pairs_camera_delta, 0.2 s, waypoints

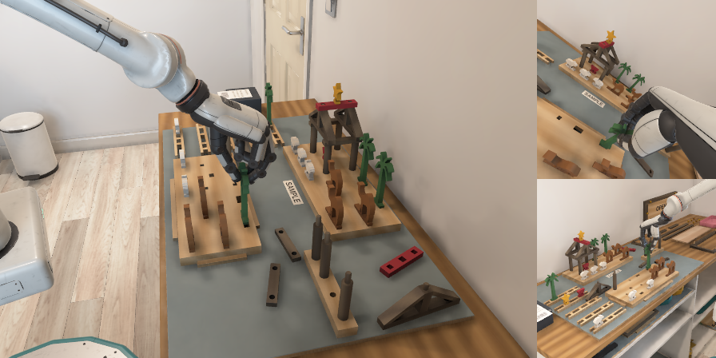R -52 -12 871, 4 83 55, 97 -15 16, 7, tips 22 52 176, 34 80 178, 10 81 178, -15 61 79, -31 59 72. Base. Camera 630, -1 -84 -54

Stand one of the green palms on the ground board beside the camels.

position x=+0 y=+2 z=+1 grip=-7 thumb thumb_x=+2 thumb_y=+14 thumb_z=-4 index index_x=-2 index_y=-8 index_z=-3 middle middle_x=-1 middle_y=-8 middle_z=-3 ring ring_x=+0 ring_y=+0 ring_z=+0 little little_x=+1 little_y=+0 little_z=+0
